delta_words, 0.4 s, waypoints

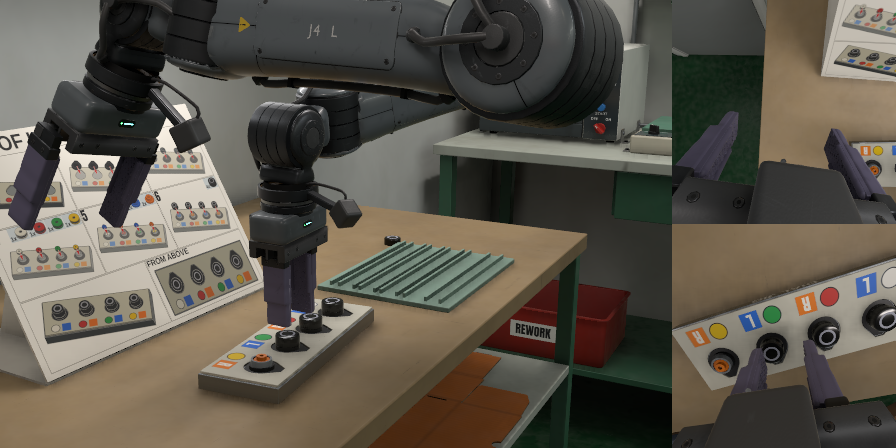R -53 364 1039, 1 100 3, 50 -3 87, 41. L -250 202 851, -43 90 11, 58 18 80, 94. Base. Camera 430, 0 24 97, 100 0 0

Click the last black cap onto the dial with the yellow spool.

R right 46 up 8 away 155 cw 6 L away 1 tipaway 0 B500500500
